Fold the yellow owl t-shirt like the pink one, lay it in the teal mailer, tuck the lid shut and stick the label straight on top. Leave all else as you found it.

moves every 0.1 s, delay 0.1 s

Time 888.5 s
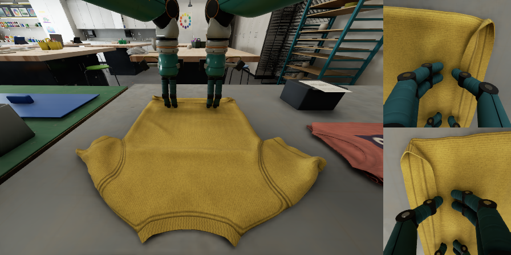C535 R517544353500600502499502400014t500484645i512515646m488515646e567471297 L484545353500600502501498600013t500516646i512486646m488486646e436471298 E500535

Rm500500501 Lm500499500
hold
Rt500495501i500506501m500505501 Lt500504500i500494501m500494501
R500504501t500484500i500516500m500516500 L499502502t500515500i500484501m500484501
R500504502t500473500i500528500m500527500 L499502503t500526499i500473500m500473500
R500503503t500462498i500539498m500538498 L500502503t500536498i500462498m500462498
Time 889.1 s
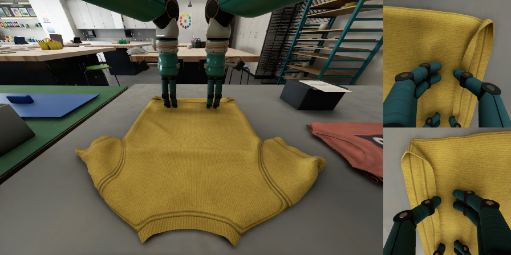C535 R517544353500600502499502400026t500477645i512520646m488520646e567472297 L484545354500600502501498600027t500523645i512479646m488479646e436471298 E500535

R500503503t500463496i500541496m500540497 L500503502t500532497i500461496m500461496
R500504503t500474496i500533495m500533496 L500503503t500516499i500468495m500468495
R500503503t500498500i500521495m500521496 L500502503t500501501i500479496m500480496
R500501503500500500500t500510503i500509498m500510498 L500500503500500500500t500494502i500490498m500491498
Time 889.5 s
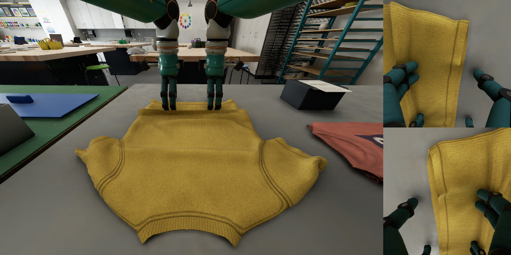C535 R517545354500600501499501400107t500438642i512562643m488562643e565472297 L484545355500600501501499600100t500556644i512439643m488438643e438472298 E500535

R500500503t500512503i500493503m500501500 L500499503i500505502m500506502
R500500503t500507502i500484505m500490503 L501500503i500516504m500516504
R500500503t500504501i500483505m500483504 L500500503t500499500i500517504m500517504
R501501504i500486503m500484504 L500500503t500499500i500513503m500512503
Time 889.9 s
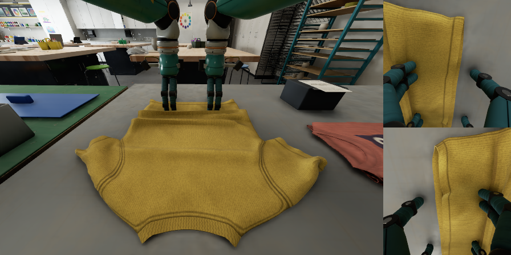C535 R517544355500600501499501400091t500450646i512557645m488559644e563472297 L484545356500600501501499600088t500550645i512444645m488445645e439472298 E500535

R501502504t500501500i500488502m500488502 L500502504i500510502m500509502
R500503504i500489501m500492501 L500502504i500507501m500507501
R500503504i500491501m500493501 L500502504500500500500i500506501m500506501
R501503504 L500503504
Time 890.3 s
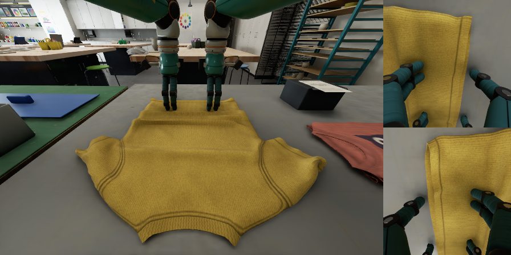C535 R517544357500600501499501400080t500451646i512548646m488549646e561473297 L484545357500600501501499600080t500549645i512452647m488452647e441472298 E500535

R501503505m500496501 L500503504500500500500
R501504505 L500503504
R501504505500500500500i500498500 L500503505
R501504504m500498500 L500502505i500502500m500501500
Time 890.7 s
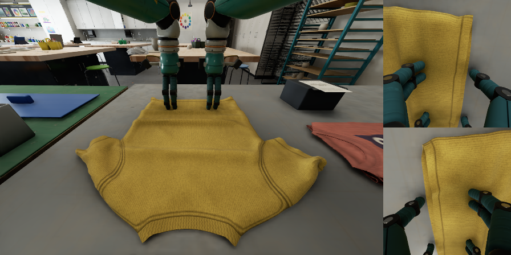C535 R517544358500600500499500400078t500451646i512545647m488547647e559473297 L484545359500600500501500600078t500549645i512453647m488454647e444472298 E500535

R500503504i500499500 L500502505
R500503505i500500501 L500502504
R500503505i500501500m500499500 L500502504i500501500
R500503504 L500502504m500500501
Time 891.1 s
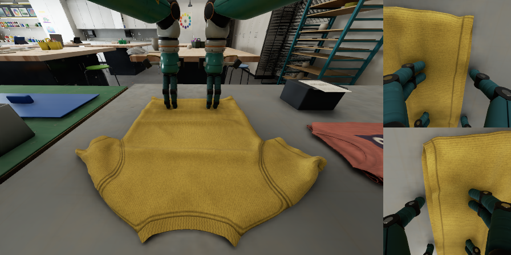C535 R517544360499600499499499400078t500451646i512547647m488546647e556473297 L484545360500600500501500600078t500549645i512454647m488454647e446473298 E500535

R501503504 L500502504500500500500i500501500
Ri500499500m500499500 Li500499500
R500503502m500499500 Lm500501500
Ri500500501m500500501 L500502502
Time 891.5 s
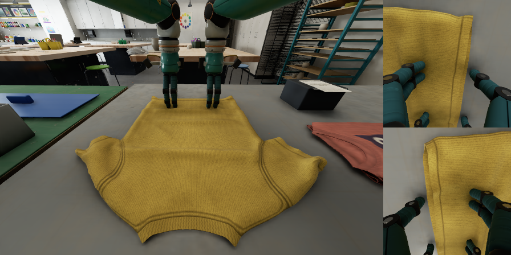C535 R517544360499600500499500400079t500451646i512547647m488547647e555473297 L484545361500600499501501600079t500549645i512453647m488452647e448473297 E500535

Rm500500501
hold
R500502501t500504500i500496500m500496500 L500501501t500496500i500504500m500504500
R500497500501501500500t500512500i500489500m500489500 L499495500t500488500i500512500m500511500
R500489499501502501500 L498487498m500511500
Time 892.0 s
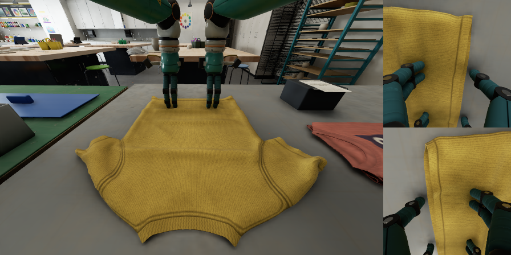C535 R517544360500600500499500400079t500452646i512548647m488548647e555473297 L484545361500600499501501600079t500548645i512453647m488452647e448473297 E500535

R499480499500504503500t500509500i500489500m500489500e512485501 L495479494t500491500i500512500m500512500
R497477498500506504500t500511500i500488500m500488500 L492475489500501500500t500489500i500512500m500512500
R495479498500510505500t500511500i500488500m500488500 L486477485500502500500t500489500i500512500m500512500
R492485498500513505500t500512500i500487500m500487500 L483482482500503500500t500488500i500506500m500511500
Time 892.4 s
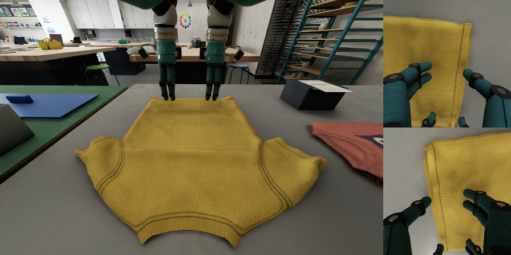C535 R516537360496600501493500400053t500464646i512535647m488535647e560468297 L482537358500600500502500600052t500536645i512467647m488466647e439468298 E500535

R489488500500514506500t500504499i500496499m500496499 L479485481500503500500t500495500i500505500m500506500e463484495
R487489500500514506500t500513496i500489497m500489497 L477487480499503500500t500499500i500501500m500501500e464485493
R487491500500513505500t500502499i500497499m500497499 L476489479499503499500t500495499i500506499m500504499
R485494500500512505500t500510497i500491498m500491498 L476491478499503500500t500498500i500503500m500502500
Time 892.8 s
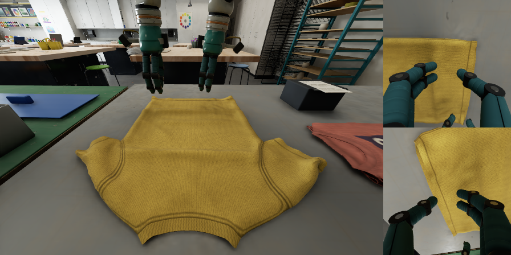C535 R512531359488599502473499404031t500476645i512524646m488524646e563466297 L473529350500600501506499600034t500526646i512475647m488475647e423461296 E500535

R484493501500512505500t500498502i500501501m500501501 L476490479499503500500t500496499i500503499m500504499
R483495500500513505500t500503500i500497500m500497500 L476492478499504500500t500501500i500500501m500501500
R482496500500513505500t500496502i500503501m500503501 L476495477499504500500m500499500
R481497500500514505500i500502501m500502501 L478496477499503500500i500499500m500499500
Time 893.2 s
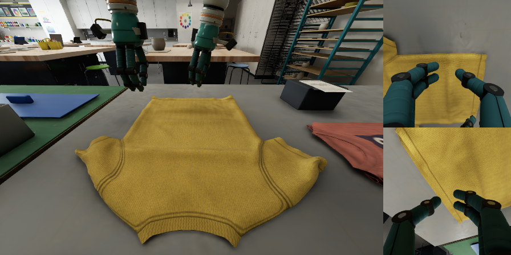C535 R504527360481598506453496412021t500481644i512519646m488519646e562465298 L461525339500600500512500599029t500523645i512477647m488478646e405456289 E500535

R481498500501515505500 L481498476499503500500
R482500499502515505500 L485499477500504500500
R482501499503514505500 L487500478500504500500
R481501500504514505500e500497500 L488501478499504500500
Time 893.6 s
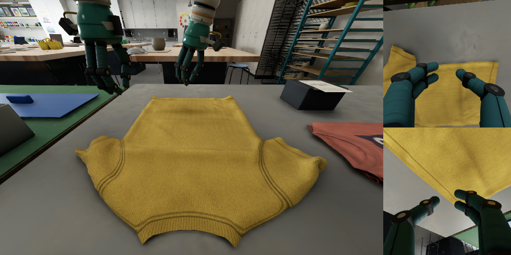C535 R497526360476596511437493422025t500478645i512521647m488521647e561466298 L454524330500600501517499599030t500524645i512477646m488477646e397455284 E500535

R480501499504515505500 L488501478499504500500
R480501499503515504500 L488501477499504500500
R479502499503515504500 L489502477499503500500
R477502500504515504500 L491503477500503500500
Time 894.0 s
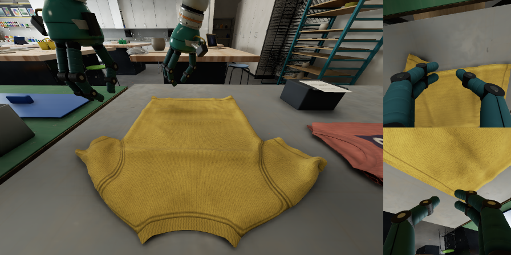C535 R487527360473594523420492440026t500478645i512521647m488521647e559465298 L448524319500600500523500597030t500524645i512477646m488477646e387453277 E500535

R477503500504515505500 L492503477500504500500
R477504499504515505500 L492504477499504500500
R477505499504515504500 L493505477499504500500
R476506499504515504500 L494506477500504500500
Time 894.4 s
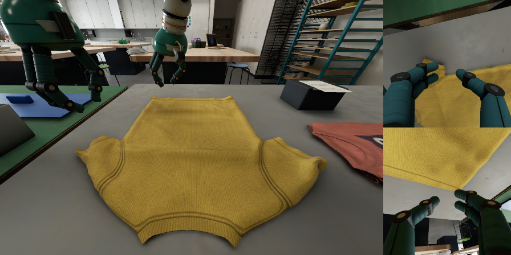C535 R478528360473590534411490456026t500478645i512521647m488521647e555466297 L445526310500600500528500596030t500524645i512477646m488477646e383453272 E500535

R475506500504515504500 L496507477500504500500e492497490
R475507500503514504500e474502496 L497508478499504500500
R480507500503512504500e477502496 L499507482
R486505500503508503500 L500506487500502500500
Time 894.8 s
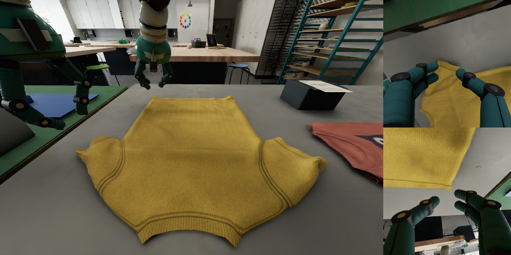C535 R467531360477587544404486477026t500478645i512521647m488521647e544467296 L443528300500600500534500594030t500524645i512477646m488477646e379452268 E500535

R493503499501504501500 L500504493
R498502499
R500500500 L500500500
hold
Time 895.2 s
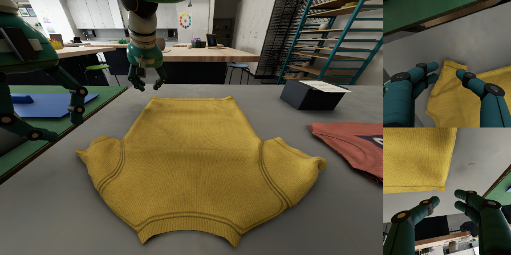C535 R464532360479586547402485484026t500478645i512521647m488521647e540468295 L443530297500600500535500593030t500524645i512477646m488477646e378453267 E500535

R500501500
R499503500 L501502499500502500500
R499506501 L503506498500504500500
R499509501 L504510496500507500500
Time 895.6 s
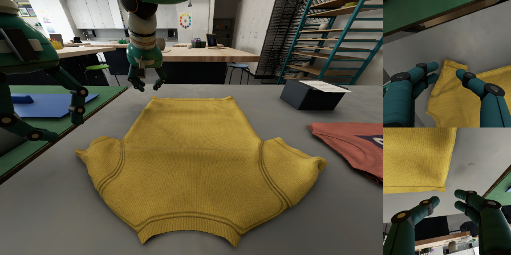C535 R463533360478586547403484484026t500478645i512521647m488521647e539468295 L443531296500600500537500593030t500524645i512477646m488477646e378453267 E500535

R498511501 L504512495500509500500
R498512501 L504513496500509500500
R499512501 L503513497500509500500
R500512500 L502514498500507500500
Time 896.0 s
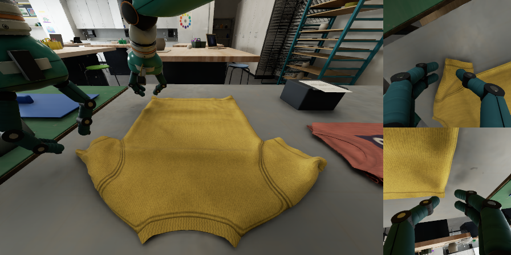C535 R463538360479586547403485484026t500478645i512521647m488521647e538471294 L445536295500600500549500587030t500524645i512477646m488477646e379456269 E500535

R500512500 L500515500500504500500
R500512500 L500515500
R500512500 L500514500
R500509500 L500511500500501499500
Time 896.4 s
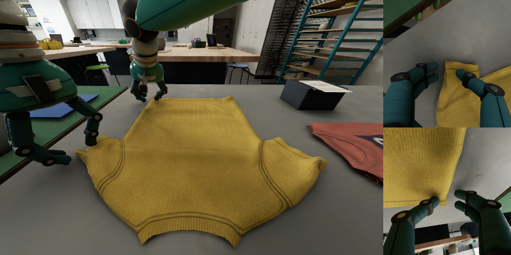C535 R463543360479586547403485484026t500478645i512521647m488521647e536475293 L445543294500600500553500585030t500524645i512477646m488477646e380459270 E500535

R500506500 L500508500
Rt500499501 L500504500500500500500
R499506499 L499503500
Lt500501501
Rt500498502
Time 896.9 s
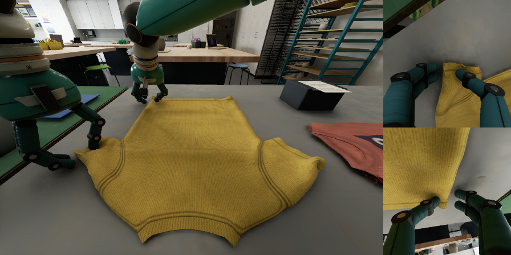C535 R463544361479585548402485484024t500479645i512521647m488521647e535476293 L445545295500600501554499584029t500523645i512477646m488477646e380461270 E500535

Rt500501501i500496500m500496500 Lt500498501i500503500m500504500
R500506500t500503501i500495500m500495500 L500503501t500497501i500504500
R501506500t500504501i500495500m500495500 L501503502t500497501i500504500m500505500
R503506500t500504501i500495500m500495500 L501503502t500497500i500504500m500505500
R504505501t500504501i500494500m500495500 L500503502t500497500i500504500m500505500
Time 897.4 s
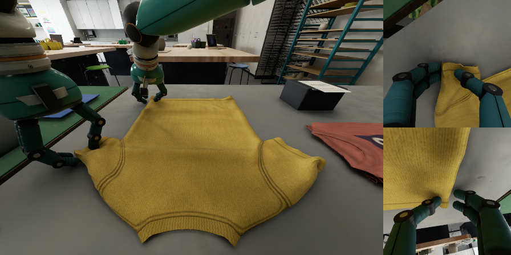C535 R463544361478585548403484484018t500483645i512520647m488516647e536476293 L446545295501600501554499584022t500520645i512480646m488481646e380461271 E500535

R504505501500500499500t500505500m500495500 L501503502t500497501i500504500m500505500
R504505501t500505500i500492499m500495500 L501503502t500497501i500504500m500505500
R505505501500501498500t500506500m500495500 L501503502t500497501i500504500m500505500
R506505501t500505500m500495500 L501503502t500497501i500504500m500505500
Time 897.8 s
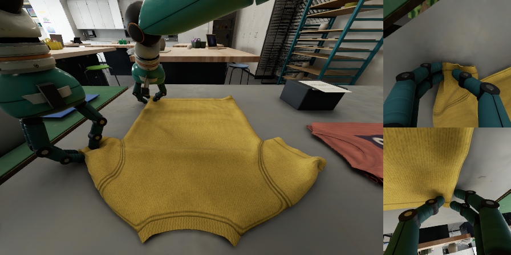C535 R463544361478585548403484483010t500489646i512520648m488511647e537476294 L447545296501600501554499584013t500516645i512485646m488487647e381462271 E500535

R506505502t500505500i500491499m500495500 L501503502t500497501i500504500m500505500
R506505502t500505500m500494500 L501503502t500497501i500504500m500505500
Rt500505500m500494500 Lt500497501i500504500m500505500
Rt500505500i500491499m500494500 Lt500497501i500504500m500505500
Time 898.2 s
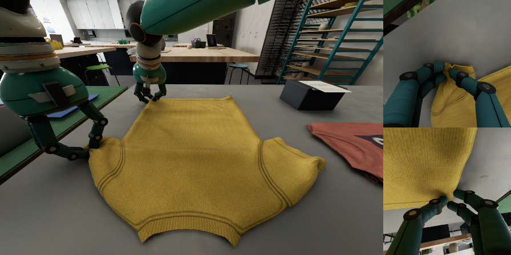C535 R465543361478585548403484484000t500494646i512518648m488505647e538475294 L447545298500600501554499584003t500511645i512489646m488492647e382462272 E500535

Lt500497501i500505500m500506500
Ri500490498 Lt500501500i500505500m500506499
Ri500490498 Li500505500m500506499
Ri500490498 Li500506500
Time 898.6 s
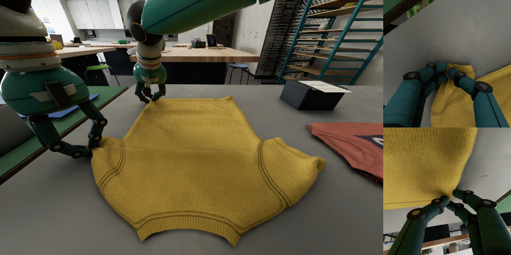C535 R465543361478585548403484484000t500496647i512517648m488504648e538475294 L447545298500600501554499584000t500510645i512493647m488496648e382462272 E500535

Li500506499
Ri500491498 Lt500495499i500505498m500506497
Ri500491498 Lt500485493i500512493m500515492
Lt500475486i500519488m500522487
Lt500473484i500521487m500523486
Ri500491499 Lt500474485
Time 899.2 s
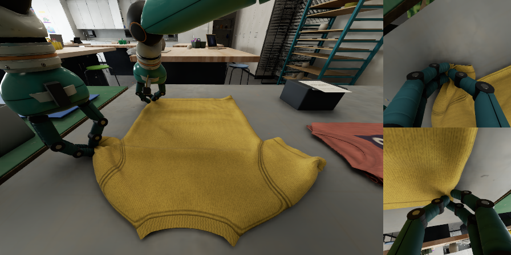C535 R465543361478585548403484484000t500496647i512514648m488504648e538475294 L447545297500600501554499584000t500509644i512497646m488498647e382462272 E500535

Rt500505498i500495498m500495497
R504506501t500515492i500487494m500487493
Rt500524485i500479490m500479488
Rt500528480i500476488m500475485
Rt500526482i500478490
